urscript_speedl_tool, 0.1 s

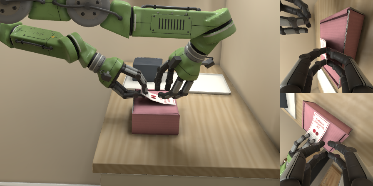R 80 349 1007, -43 81 41, 38 57 -73, 6, tips 18 -11 146, 18 11 146, -18 11 146, -18 -11 146. L 18 385 1099, 86 51 -4, -51 86 2, 0, tips 19 5 146, 18 -6 147, -18 -4 146, -18 7 146. Base. Camera 481, 1 34 94, 100 -3 0

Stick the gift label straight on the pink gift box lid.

speedl(in_tool([0.129, -0.122, 0.127, 0.00, 0.00, 0.00]), a=5) # right
rq_move(242) # right
set_thumb([0.000, 0.000, 0.000]) # right
set_index([0.000, 0.000, 0.000]) # right
set_middle([0.000, 0.000, 0.000]) # right
set_ring([0.000, 0.000, 0.000]) # right
speedl(in_tool([0.004, 0.000, -0.001, 0.00, 0.00, 0.00]), a=5) # left
rq_move(255) # left
set_thumb([0.000, 0.000, 0.000]) # left
set_index([0.000, 0.000, 0.000]) # left
set_middle([0.000, 0.000, 0.000]) # left
set_ring([0.000, 0.000, 0.000]) # left
set_base([0.000, 0.000, 0.00])
